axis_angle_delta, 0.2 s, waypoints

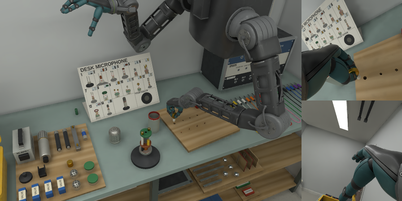R 582 -62 629, 76 30 -57, 61 -7 79, 96, tips 15 -12 123, 21 106 124, 4 106 125, -13 107 122. L 174 -16 86, 2 -5 -100, -32 95 -5, 5, tips 15 -36 124, 24 -57 125, 6 -56 125, -10 -42 56. Base. Camera 734 885 1009, -33 -71 -62, -91 41 2

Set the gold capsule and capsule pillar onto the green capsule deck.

right position: 0.0 0.0 0.0; thumb: 0.0 0.0 0.0
left position: 3.0 1.8 4.0; rotation: 0.05 0.07 -1.00 0.5; gripper: 0.0; thumb: 0.2 -1.3 -0.5; index: -0.2 0.8 -0.3; middle: -0.1 0.7 -0.3; ring: 0.0 0.0 0.0
base: 0.0 0.0 0.0
